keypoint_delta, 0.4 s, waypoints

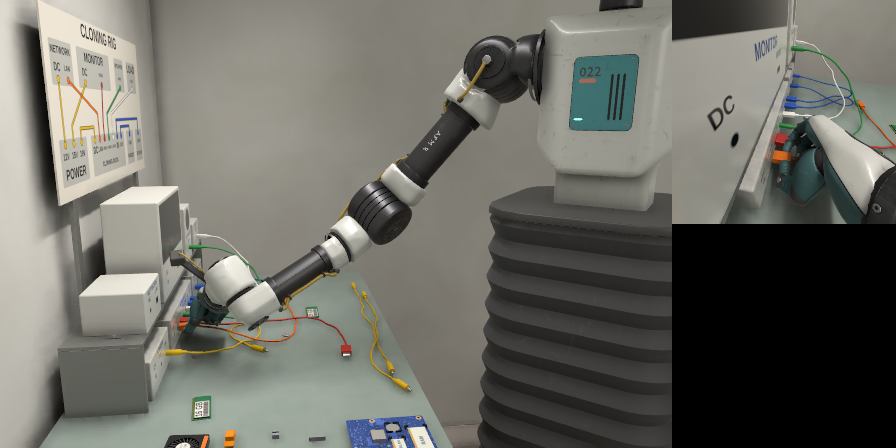R -312 445 1046, -56 83 8, 3 -7 100, 3, tips 14 34 106, 18 59 110, 6 45 63, -10 43 56, -22 42 51. Base. Camera 470, 0 21 98, 100 0 0

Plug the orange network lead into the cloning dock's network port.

R492499500499499502499500493t508525484i506474480m500499501r500500500l500500500 B500500500
